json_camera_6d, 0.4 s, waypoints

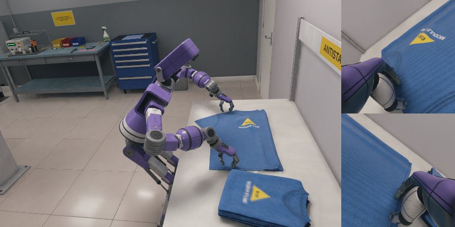R 310 267 1379, 11 88 46, 98 -1 -22, 34, tips 15 22 124, 21 71 126, 4 71 125, -12 72 122. L 415 -22 1903, 11 88 46, -98 1 22, 35, tips 15 -22 124, 21 -71 125, 4 -72 125, -13 -72 121. Base. Camera 939, -11 -88 -46
{"right": {"position": [0.310, 0.267, 1.379], "rotation": [0.189, -0.474, 0.860, 0.975, -0.010, -0.220], "gripper": 0.034, "thumb": [0.015, 0.022, 0.124], "index": [0.021, 0.071, 0.126], "middle": [0.004, 0.071, 0.125], "ring": [-0.012, 0.072, 0.122]}, "left": {"position": [0.415, -0.022, 1.903], "rotation": [-0.186, 0.478, -0.859, -0.976, 0.009, 0.216], "gripper": 0.035, "thumb": [0.015, -0.022, 0.124], "index": [0.021, -0.071, 0.125], "middle": [0.004, -0.072, 0.125], "ring": [-0.013, -0.072, 0.121]}, "base": [0.000, 0.000, 0.000]}

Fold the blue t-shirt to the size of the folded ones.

{"right": {"position": [0.311, 0.269, 1.380], "rotation": [0.184, -0.476, 0.860, 0.976, -0.012, -0.216], "gripper": 0.035, "thumb": [0.015, 0.022, 0.124], "index": [0.021, 0.071, 0.126], "middle": [0.004, 0.071, 0.125], "ring": [-0.012, 0.072, 0.122]}, "left": {"position": [0.416, -0.019, 1.903], "rotation": [-0.183, 0.475, -0.861, -0.977, 0.012, 0.215], "gripper": 0.035, "thumb": [0.015, -0.022, 0.124], "index": [0.021, -0.072, 0.125], "middle": [0.004, -0.072, 0.125], "ring": [-0.012, -0.072, 0.121]}, "base": [0.000, 0.000, 0.000]}
